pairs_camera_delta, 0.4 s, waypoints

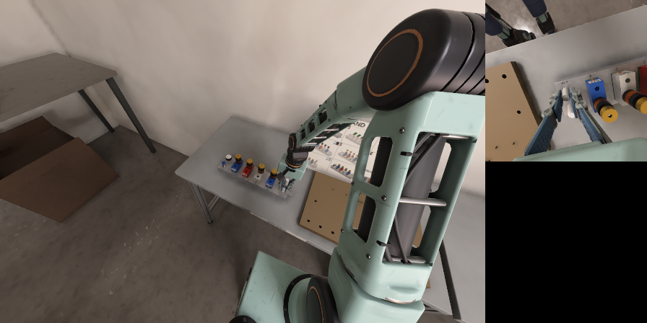R 190 117 739, 0 64 77, -88 -37 31, 18. Base. Head 24 50. Camera 694, 0 -64 -77

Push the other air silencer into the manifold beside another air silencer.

position x=+0 y=+5 z=+6 rotation rx=-0.3 ry=+0.0 rz=+0.0 grip=-9 | base forward=+0 left=+0 turn_left=+0.0
